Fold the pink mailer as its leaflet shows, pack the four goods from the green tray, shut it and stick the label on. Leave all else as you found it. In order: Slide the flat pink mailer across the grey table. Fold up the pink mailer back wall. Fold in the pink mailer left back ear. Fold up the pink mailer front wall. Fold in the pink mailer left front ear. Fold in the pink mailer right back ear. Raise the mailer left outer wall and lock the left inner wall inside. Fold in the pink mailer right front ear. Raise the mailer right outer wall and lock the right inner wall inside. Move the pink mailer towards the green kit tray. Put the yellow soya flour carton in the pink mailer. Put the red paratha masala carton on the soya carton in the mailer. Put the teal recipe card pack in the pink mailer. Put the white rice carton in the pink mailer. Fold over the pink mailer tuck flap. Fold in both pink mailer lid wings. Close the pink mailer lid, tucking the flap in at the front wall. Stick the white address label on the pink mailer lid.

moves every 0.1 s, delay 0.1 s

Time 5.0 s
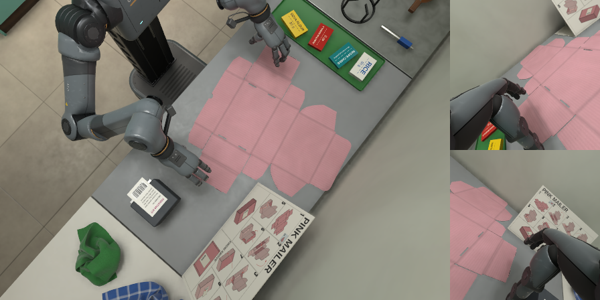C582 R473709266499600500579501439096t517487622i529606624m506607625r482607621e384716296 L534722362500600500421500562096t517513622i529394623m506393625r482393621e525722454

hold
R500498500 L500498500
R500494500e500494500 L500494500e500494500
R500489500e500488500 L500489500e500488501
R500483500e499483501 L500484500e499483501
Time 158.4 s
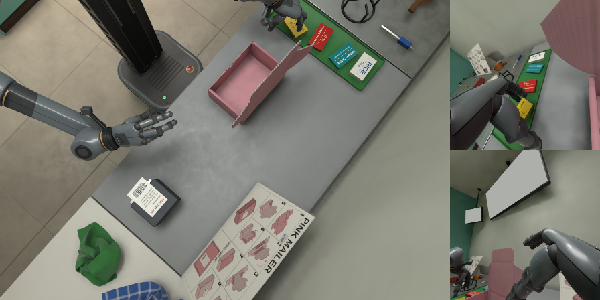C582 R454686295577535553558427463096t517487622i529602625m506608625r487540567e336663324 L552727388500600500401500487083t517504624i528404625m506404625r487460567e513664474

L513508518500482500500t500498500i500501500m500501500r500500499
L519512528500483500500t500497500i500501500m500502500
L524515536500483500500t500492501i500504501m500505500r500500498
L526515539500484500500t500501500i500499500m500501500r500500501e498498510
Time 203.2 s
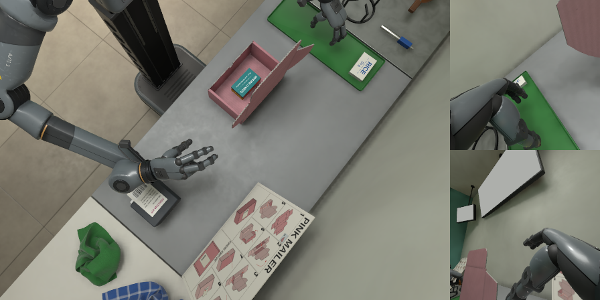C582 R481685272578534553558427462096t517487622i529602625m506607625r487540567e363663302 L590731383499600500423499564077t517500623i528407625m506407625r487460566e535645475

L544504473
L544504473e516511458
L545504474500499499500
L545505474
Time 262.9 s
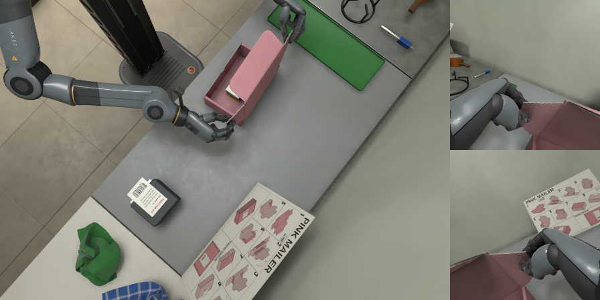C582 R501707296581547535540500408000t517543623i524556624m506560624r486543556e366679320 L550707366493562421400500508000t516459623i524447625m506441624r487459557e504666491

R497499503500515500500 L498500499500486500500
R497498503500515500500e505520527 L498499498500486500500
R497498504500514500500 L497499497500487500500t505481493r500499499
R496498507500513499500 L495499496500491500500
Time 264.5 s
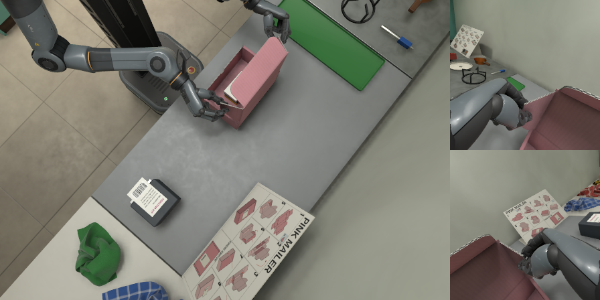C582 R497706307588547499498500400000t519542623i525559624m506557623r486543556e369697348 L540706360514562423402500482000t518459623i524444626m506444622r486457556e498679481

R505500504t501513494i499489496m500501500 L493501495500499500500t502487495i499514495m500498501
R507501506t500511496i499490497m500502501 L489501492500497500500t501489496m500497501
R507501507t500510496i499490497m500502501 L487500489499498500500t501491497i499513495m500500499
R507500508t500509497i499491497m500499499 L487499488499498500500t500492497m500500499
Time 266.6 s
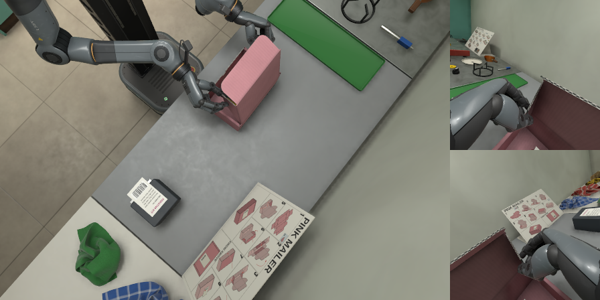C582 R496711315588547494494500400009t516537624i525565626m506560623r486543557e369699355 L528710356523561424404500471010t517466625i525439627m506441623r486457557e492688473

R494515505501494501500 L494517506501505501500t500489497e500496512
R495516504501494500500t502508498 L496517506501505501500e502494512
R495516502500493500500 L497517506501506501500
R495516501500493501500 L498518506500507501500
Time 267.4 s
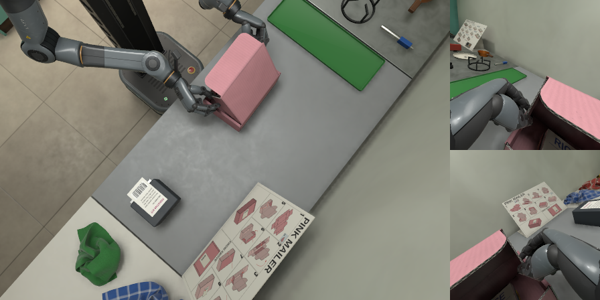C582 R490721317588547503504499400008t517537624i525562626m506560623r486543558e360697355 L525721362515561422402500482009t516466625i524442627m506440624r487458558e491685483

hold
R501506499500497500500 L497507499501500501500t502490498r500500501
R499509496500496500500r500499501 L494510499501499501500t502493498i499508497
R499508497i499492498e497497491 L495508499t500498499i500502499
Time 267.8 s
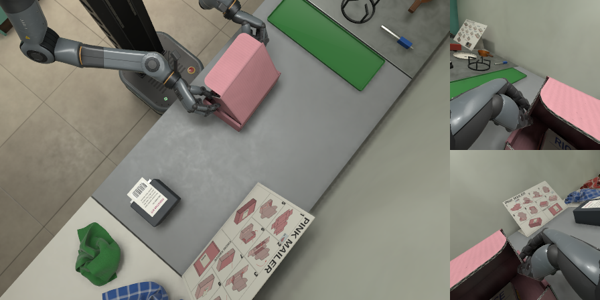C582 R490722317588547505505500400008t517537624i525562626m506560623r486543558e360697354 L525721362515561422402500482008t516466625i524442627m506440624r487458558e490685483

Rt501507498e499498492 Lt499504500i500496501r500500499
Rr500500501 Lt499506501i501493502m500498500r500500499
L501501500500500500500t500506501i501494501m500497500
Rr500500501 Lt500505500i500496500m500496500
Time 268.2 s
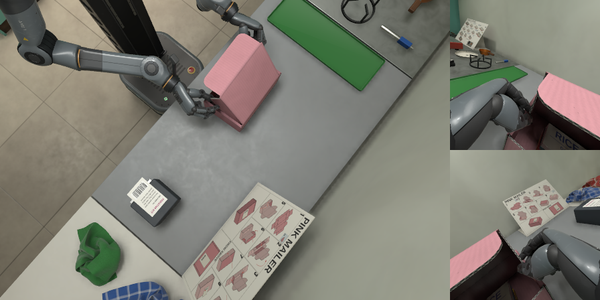C582 R489723315588546506508500400006t517538624i525561626m506560623r487542559e359696352 L523724362515561422402500481008t516465624i524442626m506440624r487458558e489686482

Lt500506500i501493499m500494500r500500501
L500500499t500509500i501487499m500489501r500501505
Lt501507500i501485499r500502506
Lt501504499i501489497m500495500r500502506
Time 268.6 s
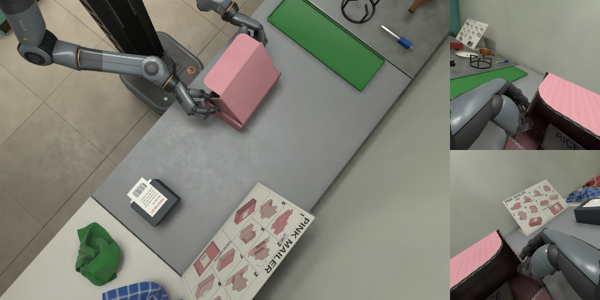C582 R489723315588546506508500400006t517538624i525561626m506560623r487542560e359696352 L523724362515561423402500481022t516472624i525434626m506433624r487458559e489686482

Li500499498m500501500r500501505
Li500504500m500503500r500500503
L499500501i499505501
L494498506
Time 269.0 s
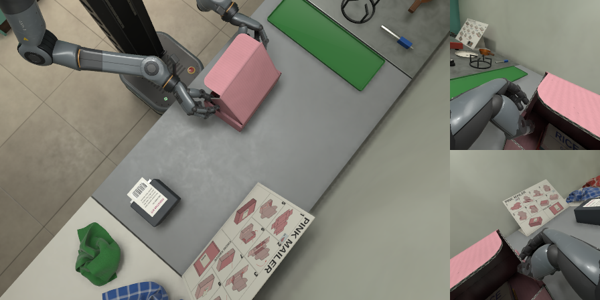C582 R489723315588546507508500400006t517538624i525561626m506560623r487542560e359696352 L523724362515561422402500481032t517476624i526426624m506428624r487460565e489686482

L488497513500501500500t500501500i500501500m500499500r500500501e498495513
L486499517500503500500m500499500e497492519
L489502519500504500500t500502500i500498500m500498500e491493521
L498500520500506500500t500502500e488491525
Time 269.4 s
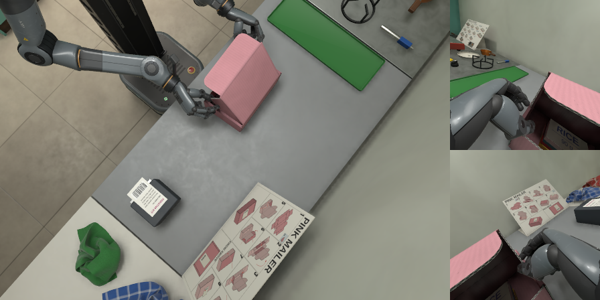C582 R489723315588546507508500400006t517538624i525561626m506560623r487542560e359696352 L519723367514561422402500482030t517477623i526430625m506429625r487460567e488684487

L506496521500508500500t500503500i500497500m500498500e492486527
L510495521500509500500e499481526
L511494519500510501500t500503500i500498500m500497500e502478524
L514490511502512503500t500503500i500497500m500496500
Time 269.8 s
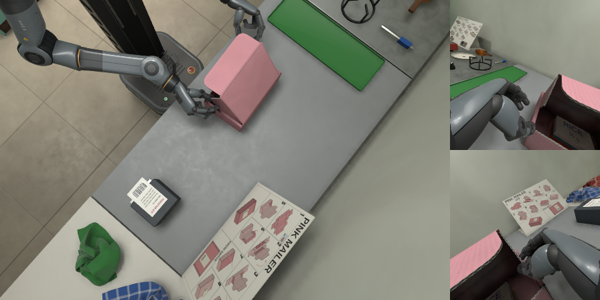C582 R489723315588546507508500400006t517538624i525561626m506560623r487542560e359696352 L520722376505562421400500493035t517479623i526427625m506427625r487460567e485678498

L516487502504514506500i500498500m500497500
L517485497505515508500t500505500i500496500m500496500
L516485497506515508500t500502500i500498500m500498500
L516484497506515508500t500506500i501495500m500495500
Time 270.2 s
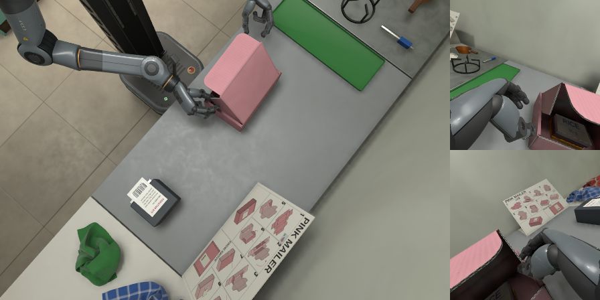C582 R489724316588546507508500400006t517538624i525561626m506560623r487542560e359696352 L525717378485565425401492513042t516482623i526424625m506424625r487460567e496664503

L516485497506515508500t500502500i500498500m500498500
L516485497506514507500t500506500i501494500m500494500
L516485497506514507500t500502500i500498500m500499500
L514486496506513505500t500507500i501493500m500494500
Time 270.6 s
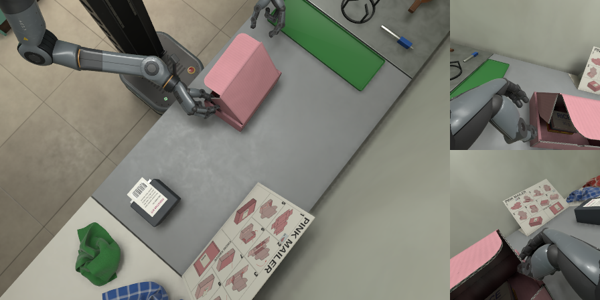C582 R489724316588547507508500400006t517538624i525561626m506560623r487542560e359696352 L531711377461568437408479534050t516487623i527420625m506420625r487460567e510642498

L511485494507511503500t500502500i500498500m500499500
L506485492509510501500t500507500i501494500m500493500
L501486490510510498500t500502500i500499500m500498500
L497487489511509496500t501507500i501493500m500493500
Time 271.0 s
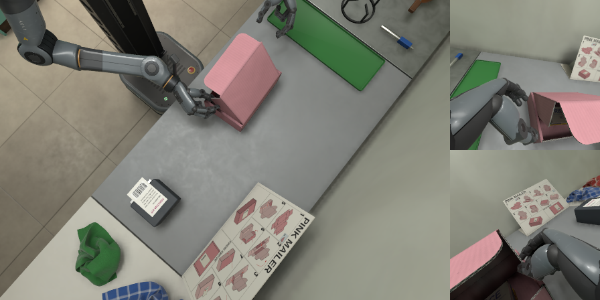C582 R489724316588547507508500400006t517538624i525561626m506560623r487542560e359696352 L535705375448571452417470546060t516491624i527415625m506415625r487460567e518625489

L496488488511508495500t501502500i500498500m500498500
L496488488510508495500t500507500i501493500m500493500
L496488488510508495500t500502500i500498500m500498500
L495488487511508494500t500507500i501493500m500493500
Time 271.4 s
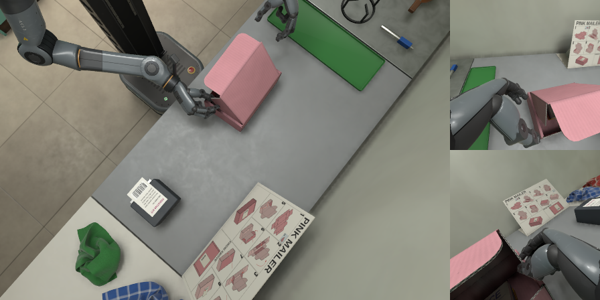C582 R489724316588547507508500400006t517538624i525561626m506560623r487542560e359696352 L533700371448581471421468552070t517497624i528410625m506410625r487460567e521622482

L492489485511508494500t500503500i500498500m500497500
L489492480510507494500t500508500i501493500m500492500
L486495476510507493500t500503500i500497500m500497500
L481498471511508493500t500506499i500496500m500493499
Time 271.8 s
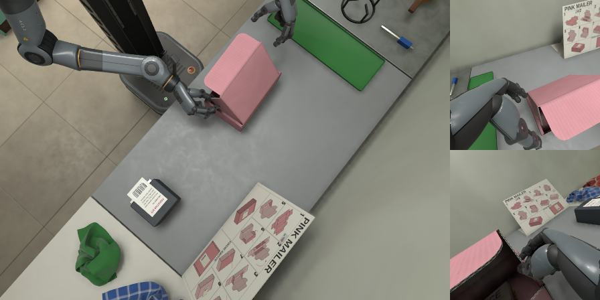C582 R489724316588547507508500400006t517538624i525561626m506560623r487542560e359696352 L531696367453587488424466556081t517502624i528405625m506404625r487460567e524621472

L477501466511508493500t500503500i500497500m500497500
L475504463511507494500t500506499i501494499m500494500
L474507462512506495500t500502500i500498500m500499500
L473511463511506496500t501504499i500496499m500496500e494504441
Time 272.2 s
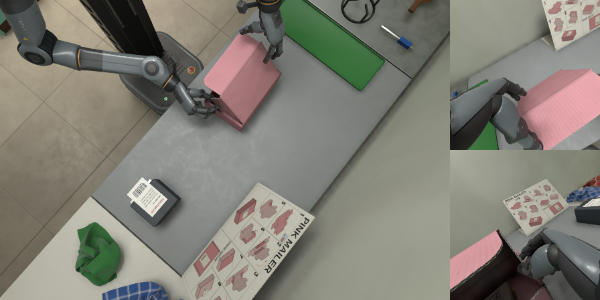C582 R489724316588547507508500400006t517538624i525561626m506560623r487542560e359696352 L522696354462592508427465559093t516508623i529398625m506398625r487460567e527623452

L475514467509505496500m500497500
L485510480506503498500
L495504493
R501501501500499501500
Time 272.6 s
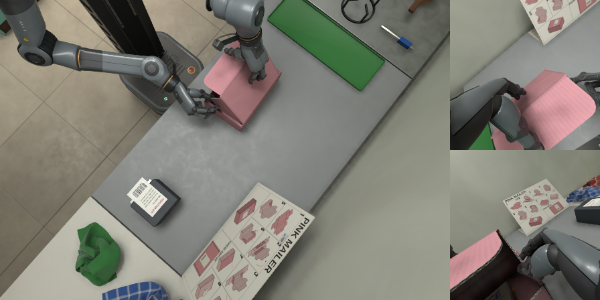C582 R489724315588546507508500400006t518538624i525561626m506560623r487542560e359696352 L511701340469591526430460559096t517512622i529396624m506394625r487460567e524625431

hold
R501501501
hold
hold
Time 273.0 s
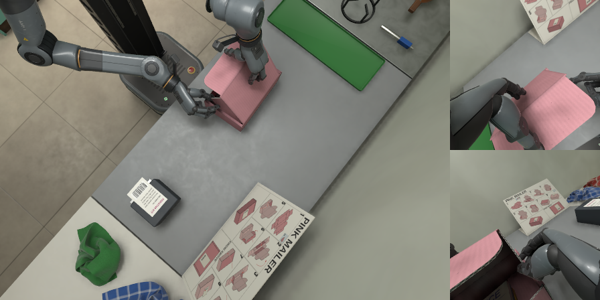C582 R489724316588547507509500400006t518538624i525561626m506560623r487542560e359696352 L511701340469591526430460559096t517513622i529395624m506393625r487460567e524625430

Le500506502
Re501500501 Le501520505
Le500530507
Rt500506498m500501500r500500501 Le498535506
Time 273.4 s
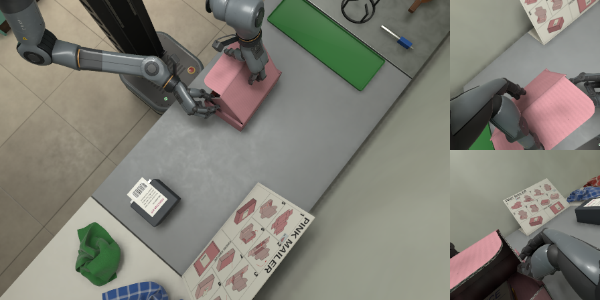C582 R489724316588547508509500400006t518538624i525561626m506560623r487542560e359696352 L511701340469592526430460559096t517513622i529395624m506393625r487460567e524629431

L500500500e495535504
Le493535504
L500501501e491534501
Le493524500
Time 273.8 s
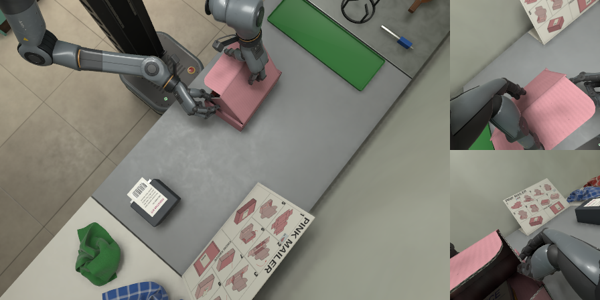C582 R489724316588547508509500400007t517538624i525561626m506561623r487542561e359696352 L511701340469592525430460559096t517513622i529395624m506393625r487460567e522644433

hold
L500500500
hold
hold
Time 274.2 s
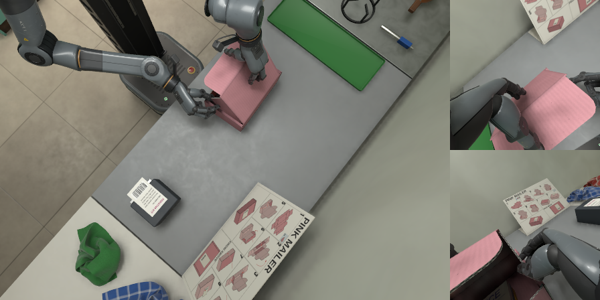C582 R489724316588547508509500400007t517538624i525561626m506561623r487542561e359696352 L511701340469592526430460559096t517513622i529395624m506393625r487460567e520650434

Rt500510497i499492497m500498500r500500499 L499504498500499500500
Rt500512496i499490496m500497499r500500498 L497508496500498500500i500501500
Rr500501497 L497510497499498498500t500496501i500502500m500502500r500500499
Ri499490497 L498508499496499495500t500498501r500499500
Rr500501498 L497507501494500493500m500501500
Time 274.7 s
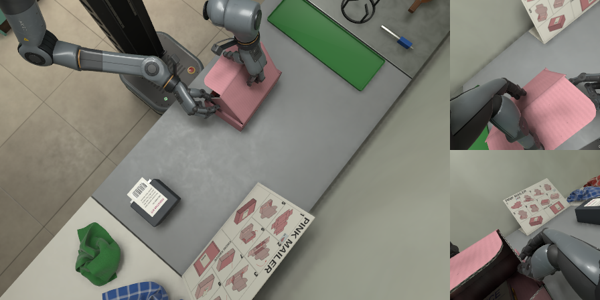C582 R489724316588547508509500400005t517538624i525561625m506558623r487542559e359696352 L511704339470592524428461558096t517512622i529399625m506394625r487460567e520651433

Rt501508497i499493498 L497508503495500493500t499499500m500502500
Rt500503499i500497499r500499500 Lm500501500
Rt500499500i500500499m500501500r500499501 L499504501499501499500t500495501i500499500m500502500r500500499
Rt500499500i500501500m500502500 Lt500493502i500501500m500503500r500500497
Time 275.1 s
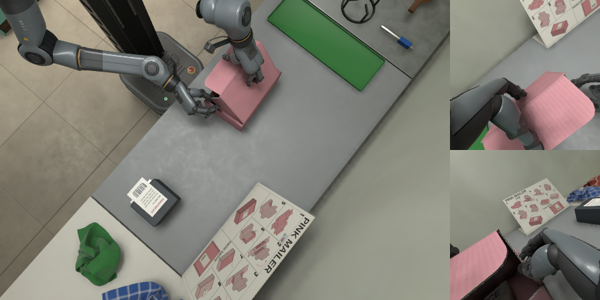C582 R489724316588547507508500400005t517538624i525561625m506558622r486543557e359696352 L510706339478596517425472560096t517511622i528400625m506396625r487459567e520653436

Rt500498500i500502500m500503500r500500501 Lt500495501m500502500
Rt500498500i500503500m500503500 L500502501501500501500t500499500i500501500r500500497
Rt500493500i501506500m500506501r500500501 Lt500502500m500499500r500500497
Rt500488499i501510499m500511501r500499504 L499501500i500500501m500498500
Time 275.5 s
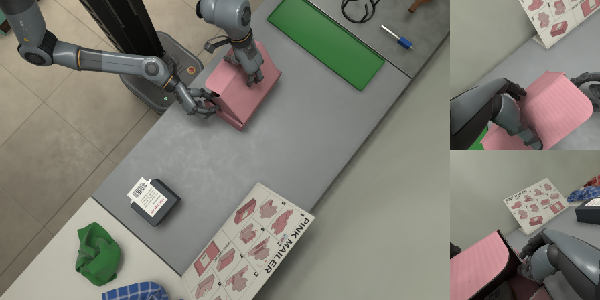C582 R489724316588547508509500400010t516535624i525563625m506561622r487542558e359696352 L510706339478596517425472561092t517507623i529399625m506398625r487459564e520654436

Rt500490500i501506500m500509502r500499505 Lr500500499
Ri500502500m500505501r500499506 Lt500502500r500500501
Ri500499500m500500501r500499505 Li500501500m500499500r500500502
hold
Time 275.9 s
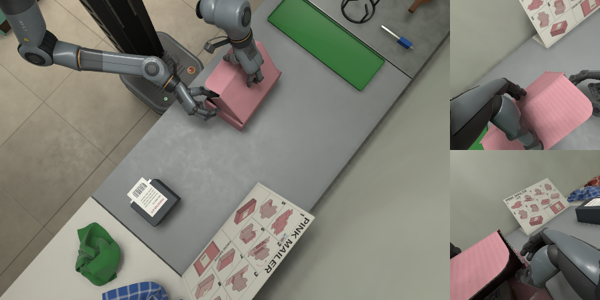C582 R489724316588547508509500400029t516525624i526571625m506571624r487541563e359696352 L510707339478596517426472561095t517508623i529398625m506396625r487459562e520654436

R499500501
R493498505500499500500 Lt500498501m500501500
R486497508500497500500t500499500i500501500m500501500 Li500499500
R482498506500496500500 Lr500500499
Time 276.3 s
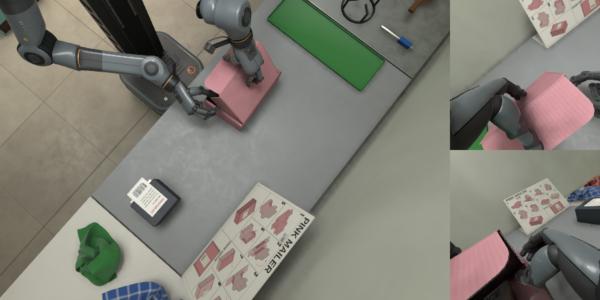C582 R488724317588547508510500400029t516524624i526570625m506570625r487540566e358696352 L510707339478596517426472561095t517509623i528400625m506396625r487459564e520654436

R480500501500496500500t500498500i500502500m500502500 Lt500499500
R481499494500494500500i500502500m500502500 L500501500t500501500m500499500
R483497488500492500500t500498500e481483481 Lr500500501
R485496484500491500500t501498500i500502500m500502500e482481477
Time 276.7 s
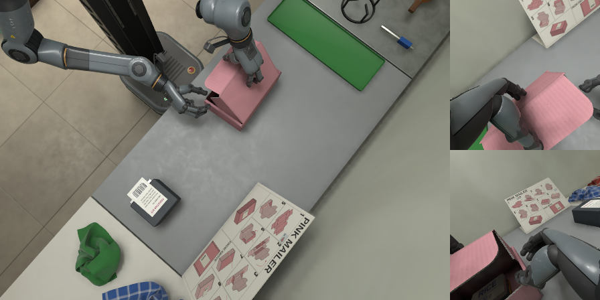C582 R481723318587547513515500401031t516523624i526571625m506571625r487540566e349692352 L510707339478596517426472561094t517508623i529398625m506397625r487459563e520654436

R486495484499491500500i500501500m500501500e485483481 Lt500501500
R492496488494490499500e492491491 Lr500500501
R500497491488489499500e501501501 Li500499500
R504498492485489499500 Lt500498500i500501500
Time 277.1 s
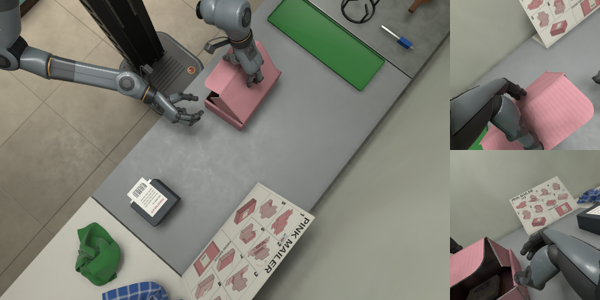C582 R474721312584548525530496405035t517521624i526573625m506573625r487540566e343686344 L510707339478596518426472561096t517510623i529398625m506396625r487459564e520653436

R505498492485489499500t500501500i500499500m500499500 Lt500496501i500502500m500502500r500500499
R504499492485490499500 Lt500497501m500501500r500500498
R504499492485490499500t500502500 Lt500499500
R504499492485489499500t500501500i500499500 Lt500501500i500498499m500499500
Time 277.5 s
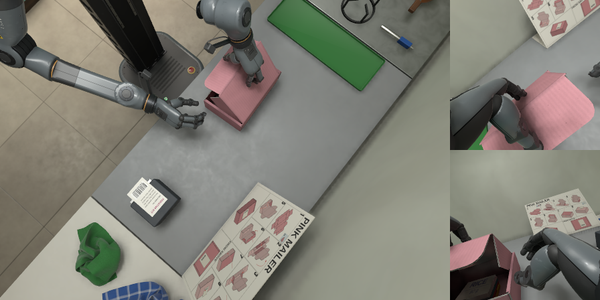C582 R476720309581552527544478413035t517521624i526572625m506572625r487540566e347690349 L510707339478596517426472561094t517508623i528400625m506396625r487459564e520653436

R504498492485489499500m500499500
R504498492486489499500 Lr500500501
R504498492486489499500t500501500 Lm500499500
R503499492485489499500i500499500m500499500 Lt500501500r500500502
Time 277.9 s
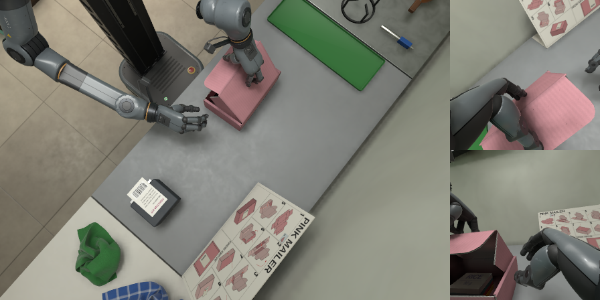C582 R477720305577558528557459428032t517522624i526571625m506572625r487540566e353693351 L510707339478596517426472561094t517509623i528401626m506396625r487459563e520653436

R503499492485489499500i500499500
R504498492485490499500i500499500
R504498492485490500500t499501500 Lt500498501m500501500
R504499492485489500500i500499500m500499500 Lr500500499
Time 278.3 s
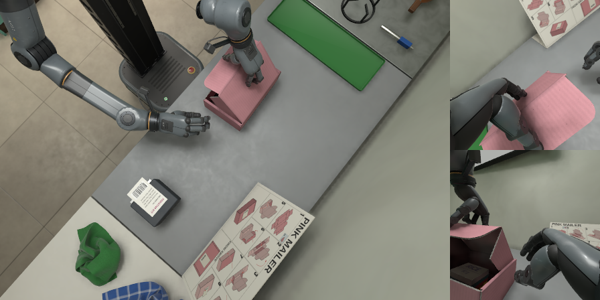C582 R479720301573563526567443453031t517523624i526570625m506570625r487540566e358694347 L510707339478596517426472561096t516510623i528401626m506395625r487459565e520653436

R503499493485489499500i500499500m500499500
R504499493486489499500
R504498493486489499500t500501500 Lt501500500
R504498492485489499500i500499500m500499500 Lm500499500
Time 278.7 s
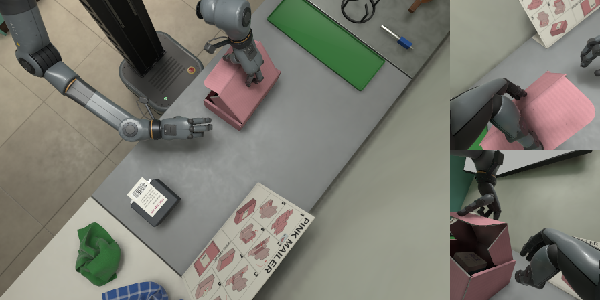C582 R480719298569569523572435478029t517524624i526569625m506570624r487540566e363693341 L510707339478596517426472561094t516509623i528401626m506396625r487459564e520653436

R504499492485489500500t500502500i500498500m500498500 Lt500501500
R506499493486489501500t501505499 Lr500500501
R510499493487490503500t500503500i500498500m500498500
R517499494489491506500t500504499 Lt500498501m500501500
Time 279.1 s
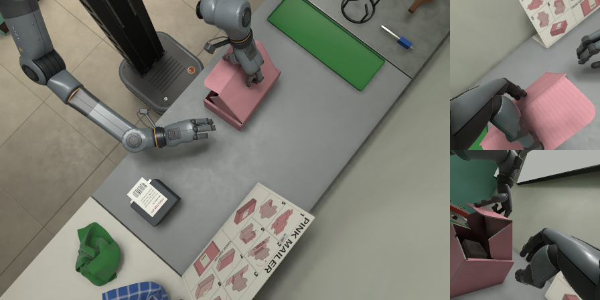C582 R482719294565573519574433505025t517526624i525568625m506568624r487540566e368690334 L510707339478596517426472561095t517510623i528401626m506396625r487459564e520653436

R524498494491492509500t500506498i500497499m500497499r500500498 Lt500495501i500499500m500502500r500500499
R530498494492493512500t500499500i500499500m500499500r500500501e532481473 Lt500497501m500501500r500500498
R535499495493493515500t500502500i500499500m500499500r500501500e539477473 Lr500500497
R538499497493494516500t500498501m500499500r500500501e545474475 Li500501500m500501500
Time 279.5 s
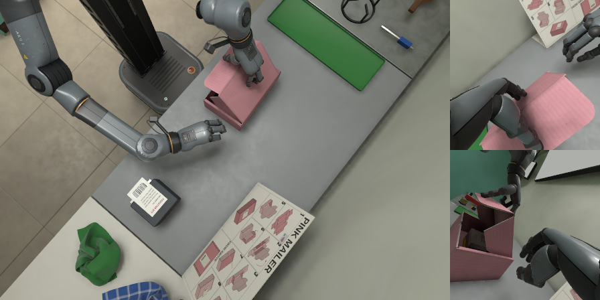C582 R492719291553583516580444524018t517531622i525565624m506566624r487540565e378684323 L510707339478596518426472561093t517508623i528400625m506397625r487459564e520653436

R538501498493495517500t500503500i500496500m500496500 Li500501500
R538504504493494516500m500496500 Lt500501500r500500501
R537508509493494515500t500503500i500496500m500496500 Lr500500502
R535514515492494514500i500499500m500499500
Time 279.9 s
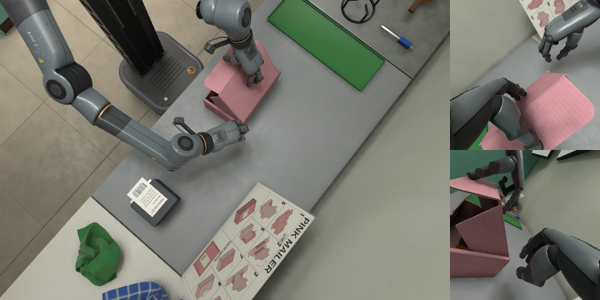C582 R508720290530595511588468536015t517532623i525563624m506563624r487540566e399672314 L510707339478596518426472560093t517508623i528400625m506397625r487459562e520653436

R532520519492495512500t500505499i500498499m500498499r500500498 Lt500499500r500500502
R527527521494496509500t500499500i500500501m500500501r500500501
R521531520496497506500t500502500i500498500m500498500r500500499
R512521513t500498501i500500501m500500501r500500501 Lr500500501
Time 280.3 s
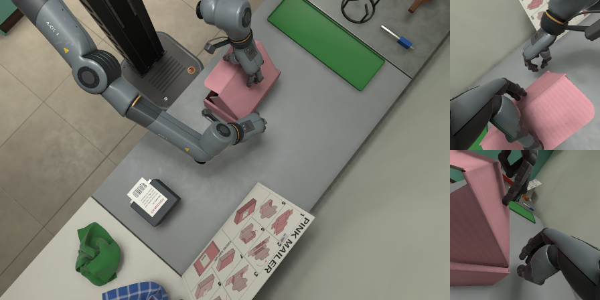C582 R521729297511599504588488545009t517535623i525561624m506561624r487540566e422664320 L510707339478596518426472561093t517508623i529399625m506398625r487459564e520653436

R503507504499500501500t500501500i500499499m500499499
Rt500499500m500501500
R499500499t500499500
hold
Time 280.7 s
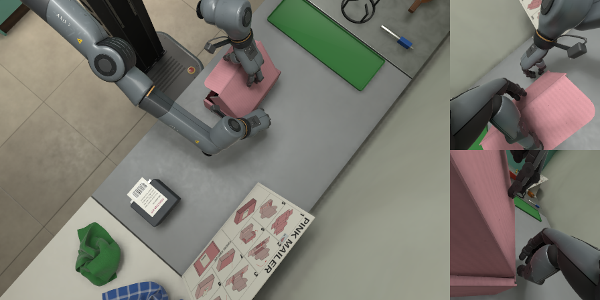C582 R524735301508600502588492547010t517534623i525560624m506560624r487540566e429662325 L510707339478596518426472561093t517508623i529399625m506398625r487459565e520653436

hold
hold
Ri500500501
R498500500 L499503500498500497500
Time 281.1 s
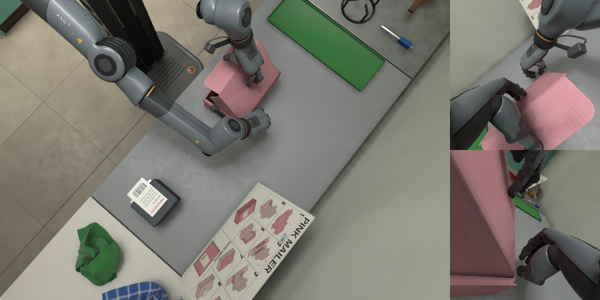C582 R524735301508600502588491547011t517533623i525560624m506561624r487540566e430662325 L510707339478596518426472561093t517508623i529399625m506398625r487459565e520653436

R495500502 L498508501494501492500i500501500
R492500503500501500500 L498512502492501490500t500497501i500499500r500501502
R491500504 L498513502492501490500t500492502i500501500m500503500r500500501
R494500503500501500500 L499513502492501490500t500490502i500503501r500500499
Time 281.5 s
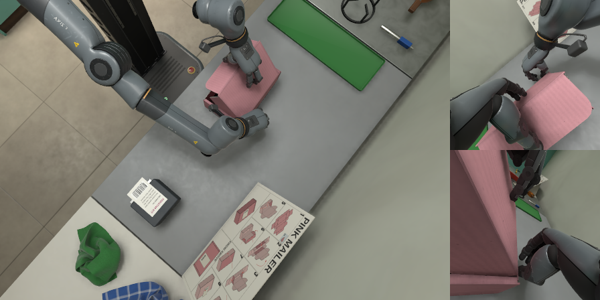C582 R522735301508600502588492546011t517533623i525560625m506561624r487540566e425664323 L510709339487599511424483563093t517509623i528400625m506398625r487459565e519656439

L499513501493500491500
L500512501493500492500m500502500r500500498
R500500501 L500512501493500492500t500495501i500501500
L500512501493500492500
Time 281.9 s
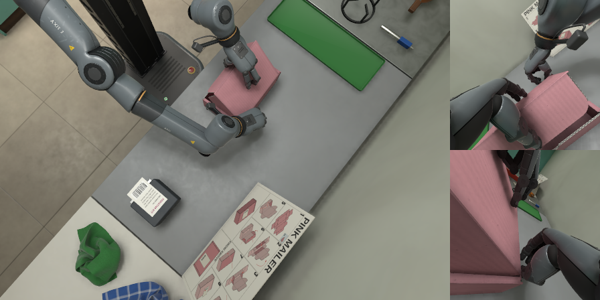C582 R521735302508600502589492545011t516533623i525560625m506561624r487540566e422666321 L510714339500600500424500564085t517502624i528402626m506401625r487459563e518659442

Rt501500501 L499512501494500492500t500496500
Rt502500501 L499510501495500494500t500496500e498505503
L500506501i500501500m500501500
Lt501494501i500502500m500502500
